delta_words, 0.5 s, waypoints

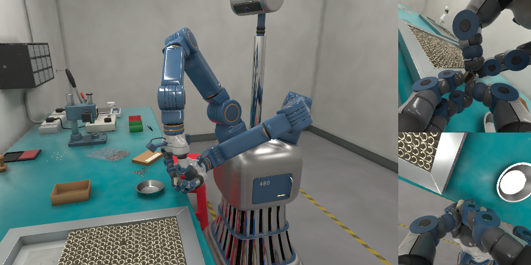R -72 365 735, 3 100 -4, -57 5 82, 35, tips 0 -15 112, 15 2 116, -15 83 108. L -70 409 735, -58 5 -81, -68 -58 45, 0, tips 0 12 109, 16 -9 112, -16 0 106. Camera 486, 0 32 95, 100 1 0

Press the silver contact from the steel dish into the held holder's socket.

R right 1 up 4 near 1 close 1t500501499i500502501m500500500 L right 0t502490492i491517483m500503498
